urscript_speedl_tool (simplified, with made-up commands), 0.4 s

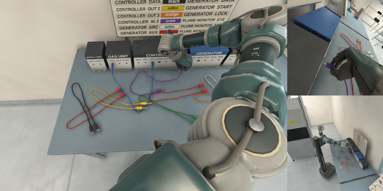R 216 584 518, 5 99 14, 100 -5 -3, 7, tips 14 35 124, 23 58 126, 6 56 124, -10 42 56, -22 42 51. Base. Head -37 60. Camera 1442, 0 87 49, 100 0 0

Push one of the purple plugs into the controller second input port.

speedl(in_tool([0.017, -0.002, 0.002, 0.00, 0.00, 0.00]), a=5)
rq_move(255)
set_thumb([0.001, 0.006, -0.003])
set_index([-0.002, -0.004, -0.001])
set_middle([0.000, -0.003, -0.002])
set_ring([0.000, 0.003, -0.001])
set_little([0.000, 0.000, 0.000])
set_base([0.000, 0.000, 0.000])
set_head([0.00, 0.00])
